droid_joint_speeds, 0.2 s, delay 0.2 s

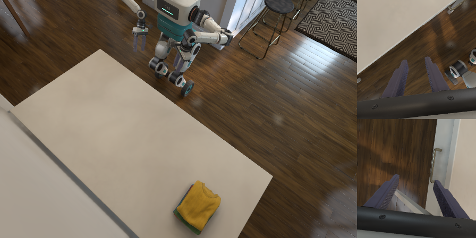R joints 115 32 -122 136 -124 57 24, 410 -63 849, 47 24 -85, 88 -3 48, 80. L joints 119 64 -96 90 -74 98 0, 486 363 1031, 17 -14 -98, -48 -88 4, 40. Torso joints 279. Base. Camera 1302 903 2128, -42 -23 -88, -62 78 9

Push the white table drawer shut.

done
